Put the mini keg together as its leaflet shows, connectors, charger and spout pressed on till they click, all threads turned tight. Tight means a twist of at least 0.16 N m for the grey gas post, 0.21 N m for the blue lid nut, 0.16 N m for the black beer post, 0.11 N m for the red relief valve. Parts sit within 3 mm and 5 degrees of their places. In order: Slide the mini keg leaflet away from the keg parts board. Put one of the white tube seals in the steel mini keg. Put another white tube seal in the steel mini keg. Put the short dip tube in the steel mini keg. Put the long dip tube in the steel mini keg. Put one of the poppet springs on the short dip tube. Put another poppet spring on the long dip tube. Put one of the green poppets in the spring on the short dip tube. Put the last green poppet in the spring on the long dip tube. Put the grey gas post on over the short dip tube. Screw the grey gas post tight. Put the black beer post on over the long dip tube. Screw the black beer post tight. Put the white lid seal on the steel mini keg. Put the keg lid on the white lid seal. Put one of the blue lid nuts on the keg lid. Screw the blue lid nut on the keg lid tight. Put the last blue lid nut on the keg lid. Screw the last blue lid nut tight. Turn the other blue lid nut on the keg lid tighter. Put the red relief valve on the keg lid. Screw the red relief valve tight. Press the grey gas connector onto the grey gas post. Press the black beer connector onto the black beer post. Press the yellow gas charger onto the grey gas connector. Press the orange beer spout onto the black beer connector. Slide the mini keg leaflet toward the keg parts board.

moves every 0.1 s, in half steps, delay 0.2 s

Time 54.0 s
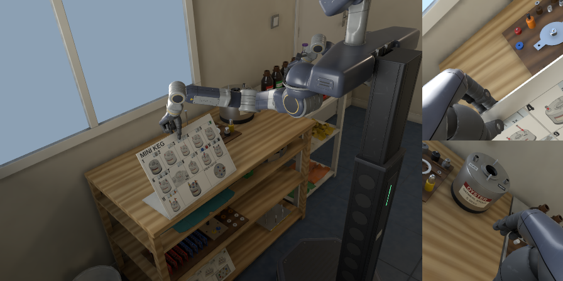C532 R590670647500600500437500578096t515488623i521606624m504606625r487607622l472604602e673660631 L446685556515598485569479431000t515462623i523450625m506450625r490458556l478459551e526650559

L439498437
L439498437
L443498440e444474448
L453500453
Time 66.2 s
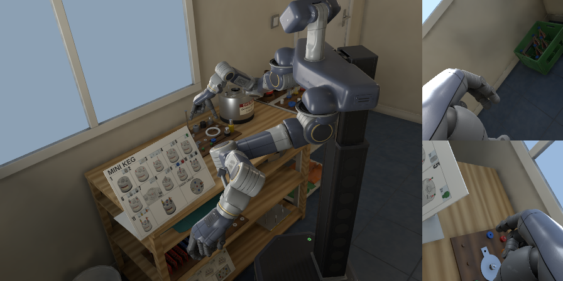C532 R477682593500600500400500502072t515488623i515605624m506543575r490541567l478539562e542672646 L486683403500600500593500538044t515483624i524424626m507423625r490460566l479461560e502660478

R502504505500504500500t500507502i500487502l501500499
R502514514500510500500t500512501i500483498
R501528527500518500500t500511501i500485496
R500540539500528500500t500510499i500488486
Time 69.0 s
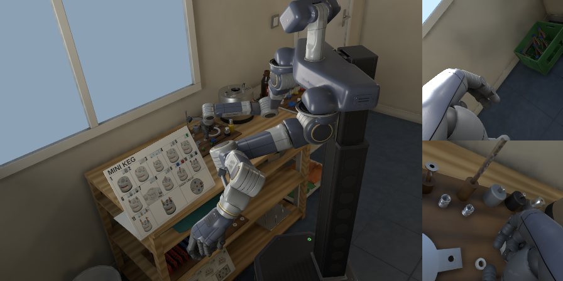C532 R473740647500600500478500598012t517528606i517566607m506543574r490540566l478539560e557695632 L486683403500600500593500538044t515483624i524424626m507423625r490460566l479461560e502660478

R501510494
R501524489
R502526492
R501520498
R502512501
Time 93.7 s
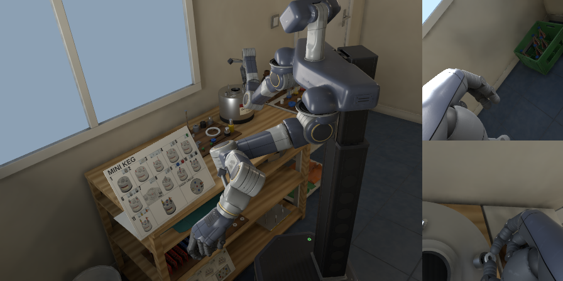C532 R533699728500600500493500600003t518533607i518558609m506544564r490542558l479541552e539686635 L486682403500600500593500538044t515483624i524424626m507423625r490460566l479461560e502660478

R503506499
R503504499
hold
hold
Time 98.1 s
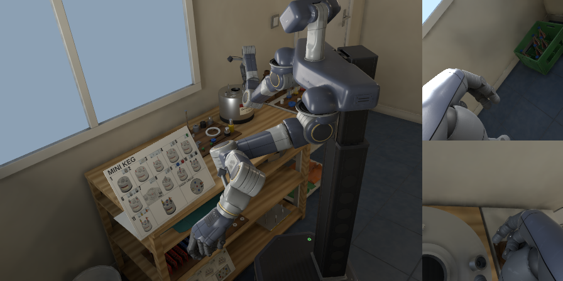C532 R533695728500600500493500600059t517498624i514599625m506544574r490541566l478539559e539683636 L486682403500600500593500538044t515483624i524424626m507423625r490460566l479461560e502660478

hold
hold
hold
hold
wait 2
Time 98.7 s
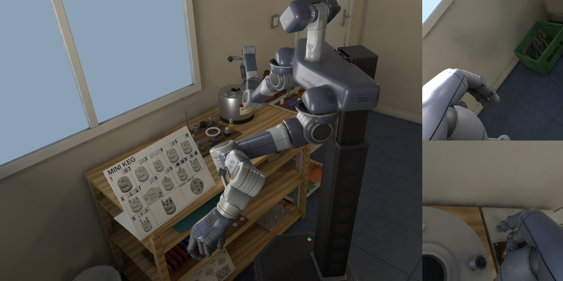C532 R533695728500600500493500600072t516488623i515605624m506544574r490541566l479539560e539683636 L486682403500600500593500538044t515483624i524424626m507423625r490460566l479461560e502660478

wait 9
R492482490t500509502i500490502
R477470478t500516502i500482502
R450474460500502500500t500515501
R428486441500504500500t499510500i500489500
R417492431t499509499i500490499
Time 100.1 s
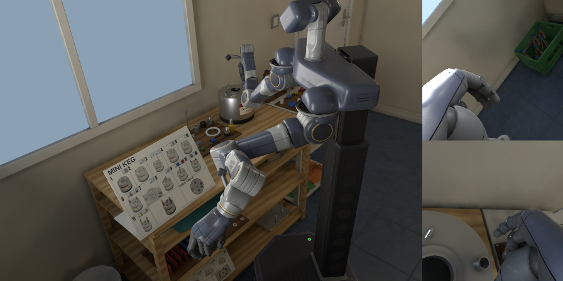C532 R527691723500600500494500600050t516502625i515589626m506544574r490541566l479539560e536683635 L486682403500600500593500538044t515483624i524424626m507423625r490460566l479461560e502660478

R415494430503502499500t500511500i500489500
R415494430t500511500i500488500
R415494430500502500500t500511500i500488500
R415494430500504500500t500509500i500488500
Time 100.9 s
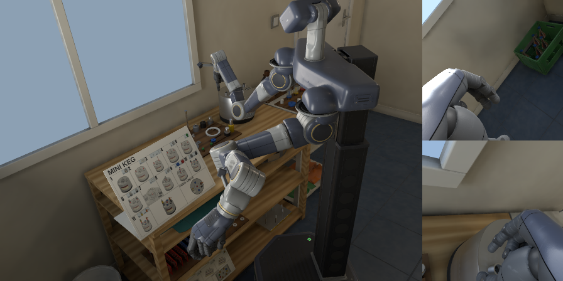C532 R489688693500600503498497600016t515524625i515567626m506544574r490541566l479539560e523688616 L486683403500600500593500538044t515483624i524424626m507423625r490460566l479461560e502660478

R416492433500502500500t500503499i500497499
R417494431500504500500t501507499i501495499m500500498r500500498l500500498
R415494430t500501500i500499500m500500501r500501500l500501500
R415496430502502501500t500504499i500497499m500500499r500501499l500501499
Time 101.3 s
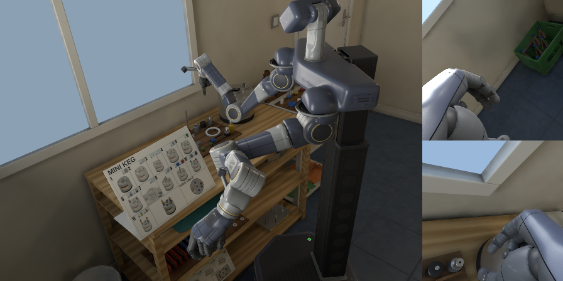C532 R468687676501600504501496600007t516530624i516561624m506544573r490540565l479539558e516686610 L486683403500600500593500538044t515483624i524424626m507423625r490460566l479461560e502660478

R416500433502502501500t499498501i499504501m500500501r500500501l500500501
R418514434502502501500
R422532436
R433556445499502502500r500500501
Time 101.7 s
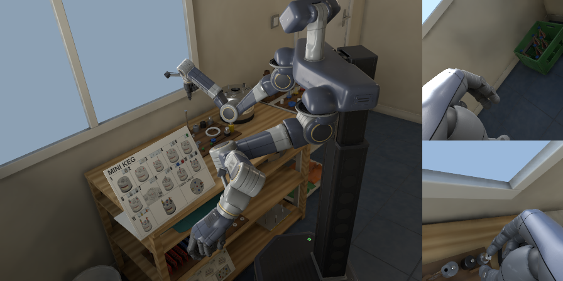C532 R449689661501600505502495600010t515529624i515564625m507544574r490540565l478539559e510681603 L486683403500600500593500538044t515483624i524424626m507423625r490460566l479461560e502660478

R446574455499502502500
R463592470
R480602482502500501500
R493602492
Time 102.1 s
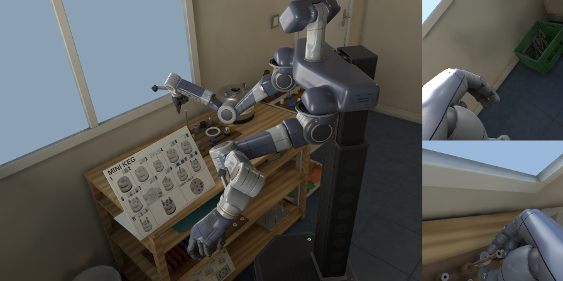C532 R439704653500600505503495600011t515528625i515564625m507544574r490540566l478539559e508681598 L486683403500600500593500538044t515483624i524424626m507423625r490460566l479461560e502660478

R499592497
R504568502
R504544502
R503524499
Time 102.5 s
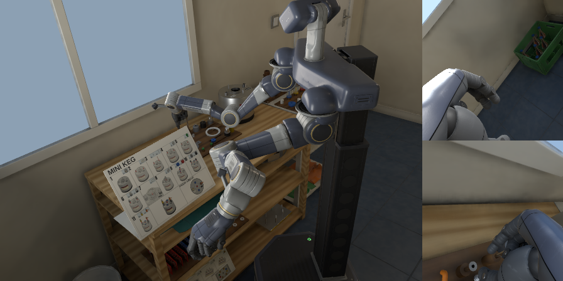C532 R438725652500600506503494600011t515528625i515564625m507544574r490540566l478539559e511685597 L486683403500600500593500538044t515483624i524424626m507423625r490460566l479461560e502660478

R503510499
R502502501
hold
hold
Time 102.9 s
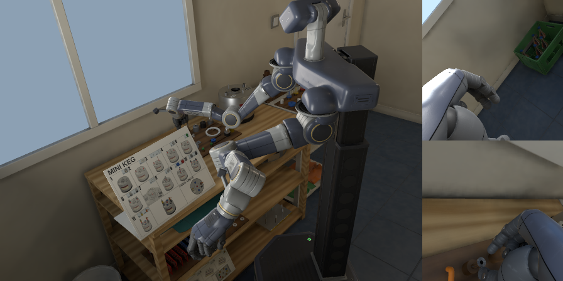C532 R438728652500600506503494600011t515528625i515564625m507544574r490540566l478539559e512685597 L486683403500600500593500538044t515483624i524424626m507423625r490460566l479461560e502660478

hold
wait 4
R502512501
R503528499
R503530499
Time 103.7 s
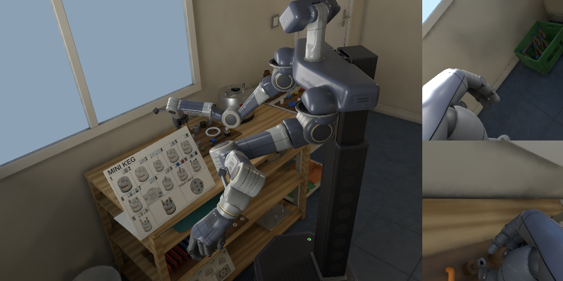C532 R437730652500600506503494600011t515528625i515564625m507544574r490540566l478539559e512685597 L486683403500600500593500538044t515483624i524424626m507423625r490460566l479461560e502660478

R502522501
R502512501
R504506500
hold
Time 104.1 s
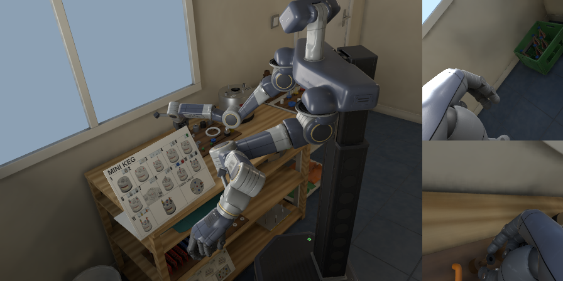C532 R437734652500600506503494600011t515528625i515564625m507544574r490540566l478539559e512686598 L486683403500600500593500538044t515483624i524424626m507423625r490460566l479461560e502660478

R502500501
hold
hold
R503498499t500506500i500496500
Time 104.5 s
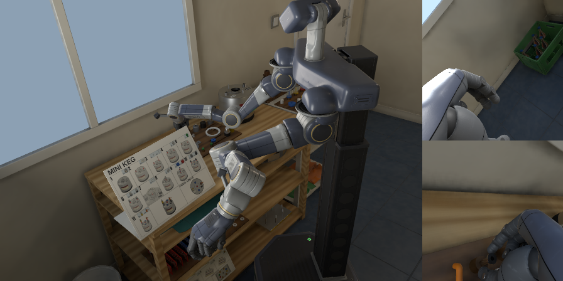C532 R438735652500600506503494600011t515528625i515564625m507544574r490540566l478539559e512686598 L486683403500600500593500538044t515483624i524424626m507423625r490460566l479461560e502660478

Ri500495500
R503498497t500506500i501494500
Rt500506500i501494500
Rt500505500i501494500
Rt500506500i500494500
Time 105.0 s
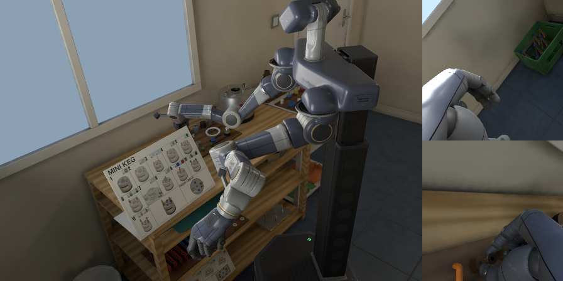C532 R438734652500600506503494600002t515535625i516559626m507544574r490540566l478539559e513686597 L486683403500600500593500538044t515483624i524424626m507423625r490460566l479461560e502660478

Rt500504499i500496499
Rt501508497i501492497m500500498r500500498l501500499
Rt501512495i502488495m500500497r500500497l501500497
Ri502488495m500500497
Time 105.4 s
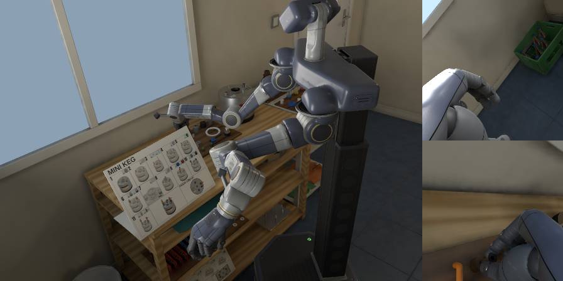C532 R438734652500600506503494600000t515537625i516556626m507544573r490540566l479539559e513686597 L486683403500600500593500538044t515483624i524424626m507423625r490460566l479461560e502660478

Rt501513496i502487496m500500497r500500497l501500497
Rt502513496i502488496m500500497r500500497
Rm500500497r500500497l500500498
Rm500500497r500500497l500500498
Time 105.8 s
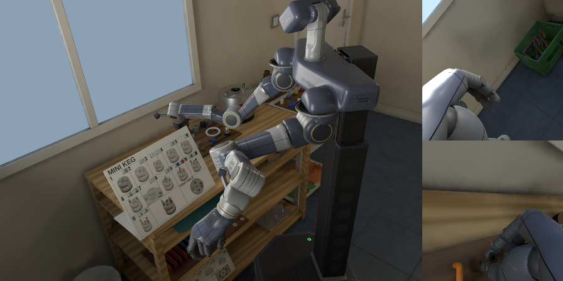C532 R438734652500600506503494600000t514538624i516556626m507544569r490540562l479539556e513686597 L486683403500600500593500538044t515483624i524424626m507423625r490460566l479461560e502660478

hold
Rm500500497r500501497l500501498
hold
Rm500500497l500501498
Rm500501498r499501499
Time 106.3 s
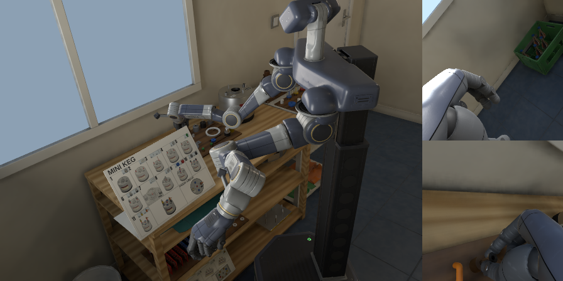C532 R438734652500600506503494600000t515538624i516555626m507544565r490541558l479540552e513686597 L486683403500600500593500538044t515483624i524424626m507423625r490460566l479461560e502660478

hold
hold
R503482499m500500499r500501499l500501499
R503462499
R502448501
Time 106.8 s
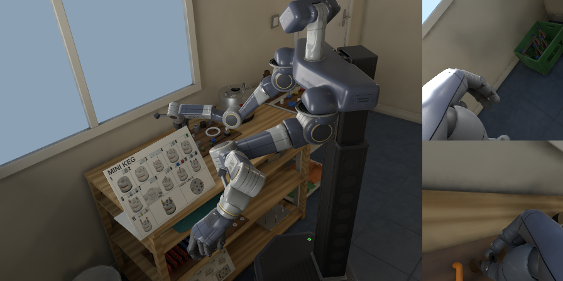C532 R438733652500600506503494600000t515538624i516555626m507545563r490542557l478541551e513686597 L486683403500600500593500538044t515483624i524424626m507423625r490460566l479461560e502660478

R502438501
R504418502
R507402503
R516396509500502500500
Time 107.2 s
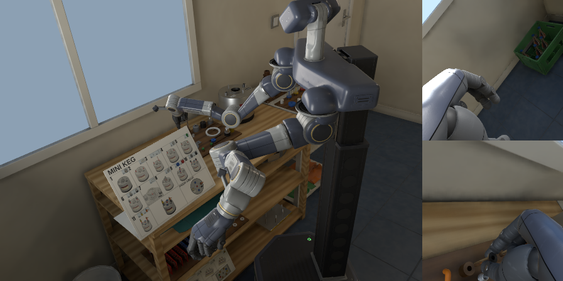C532 R438716652500600506503494600000t515538624i516555626m507545563r490542556l478542551e511684597 L486683403500600500593500538044t515483624i524424626m507423625r490460566l479461560e502660478

R527398517
R544408529498504499500
R557418539498504499500
R568436549500504500500
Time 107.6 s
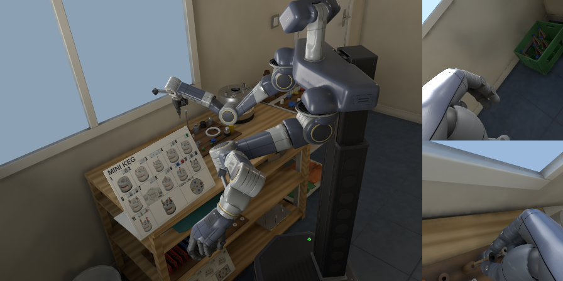C532 R445695657500600505505495600000t515538624i516555626m507545562r490542556l478542551e509681599 L486683403500600500593500538044t515483624i524424626m507423625r490460566l479461560e502660478

R579452554500506500500
R585466559501506498500
R587476560501506498500
R589484561500506500500
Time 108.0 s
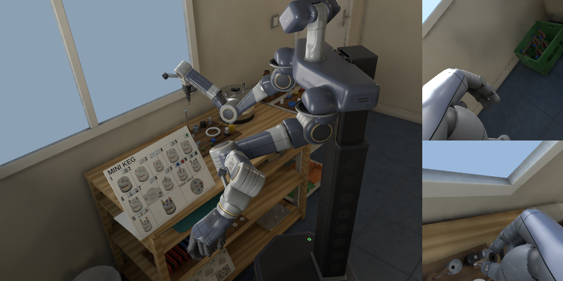C532 R459686668500600505509495599000t515538624i516555626m507545562r490542556l478542551e512682605 L486683403500600500593500538044t515483624i524424626m507423625r490460566l479461560e502660478

R589486561500506500500
R588486562500506500500
R588486562500508500500
R589484561501508498500
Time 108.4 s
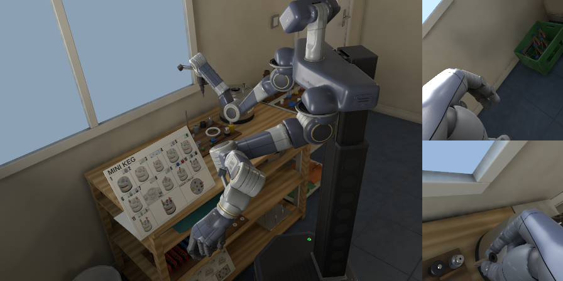C532 R481683683500600505514495599000t515538624i516555626m507545562r490542556l478542551e517685612 L486683403500600500593500538044t515483624i524424626m507423625r490460566l479461560e502660478

R589484561501506498500
R587488560500506500500
R582496555500506500500
R559516538
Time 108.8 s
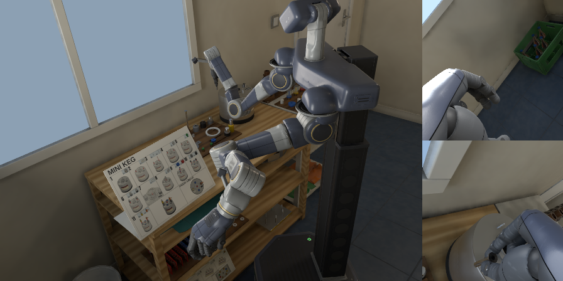C532 R499680697501600505519495598000t515538624i516555626m507545562r490542556l478542551e521685619 L486682403500600500593500538044t515483624i524424626m507423625r490460566l479461560e502660478

R532534521
R512532508502502501500
R504520500
R502510496
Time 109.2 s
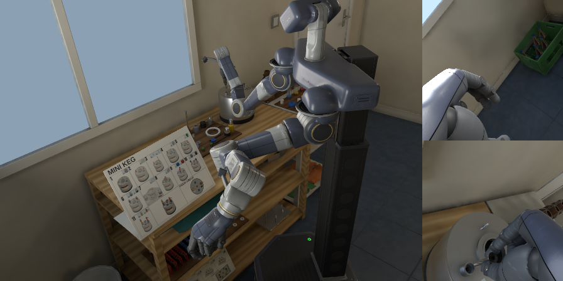C532 R505686701501600505520495598000t515538624i516555626m507545562r490542556l478542551e525688621 L486682403500600500593500538044t515483624i524424626m507423625r490460566l479461560e502660478

R503508499
hold
hold
hold
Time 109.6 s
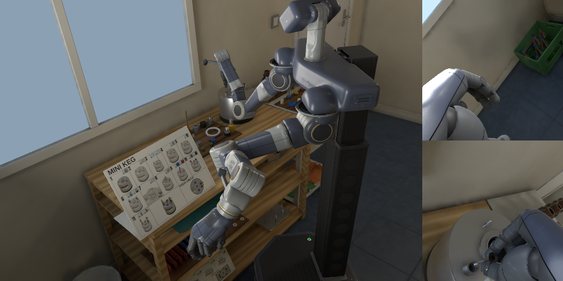C532 R506688701501600505520495598000t515538624i516555626m507545562r490542556l478542551e526689620 L486682403500600500593500538044t515483624i524424626m507423625r490460566l479461560e502660478

R501506498499500497500
R501512498497500497500
R501516498497500497500
R501518498
R502516496
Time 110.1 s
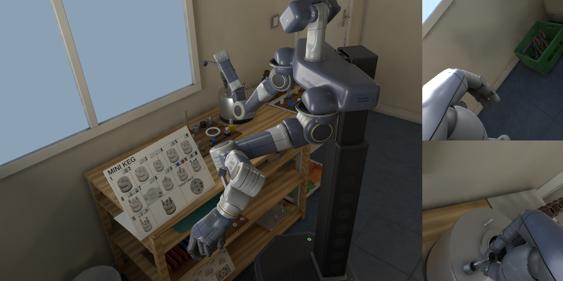C532 R505690701503600504520496598000t515538624i516555626m507545562r490542556l478542551e527689619 L486683403500600500593500538044t515483624i524424626m507423625r490460566l479461560e502660478

R503512497
R503506499
R502504501
hold
